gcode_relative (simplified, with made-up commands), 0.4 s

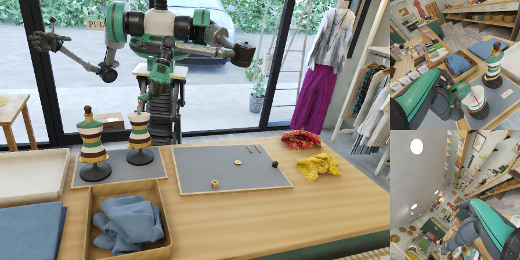R 383 -350 477, 54 83 17, 80 -56 22, 96, tips 15 -12 123, 21 106 124, 4 106 125, -13 107 122, -28 104 102. L 459 35 293, 5 -27 -96, -98 -17 -1, 25, tips 17 -19 107, 16 -73 108, 6 -45 63, -10 -43 56, -22 -42 50. Base. Camera 1429 239 697, -88 -2 -48, -6 100 7

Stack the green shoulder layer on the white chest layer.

T2 G91 G1 X7.8 Y-34.6 Z-5.6 A0.0 B0.0 C0.0 S10.1
